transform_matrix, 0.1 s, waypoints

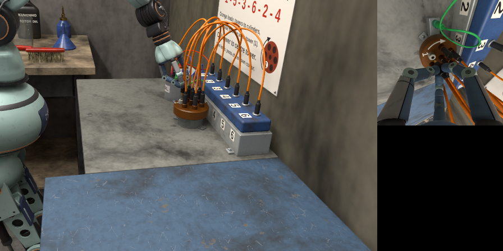R 553 -61 143, 41 -25 -88, 74 -47 48, 9, tips 0 -9 143, 12 4 145, -14 5 145. Base. Camera 192 -1217 552, 30 86 -42, 95 -29 8
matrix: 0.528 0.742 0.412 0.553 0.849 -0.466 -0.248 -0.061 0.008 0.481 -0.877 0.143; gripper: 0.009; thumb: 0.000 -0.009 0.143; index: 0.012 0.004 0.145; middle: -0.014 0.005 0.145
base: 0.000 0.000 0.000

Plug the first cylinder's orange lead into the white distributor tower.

matrix: 0.528 0.743 0.412 0.553 0.849 -0.465 -0.249 -0.061 0.007 0.482 -0.876 0.143; gripper: 0.000; thumb: 0.000 -0.005 0.141; index: -0.004 0.002 0.137; middle: 0.003 0.002 0.137
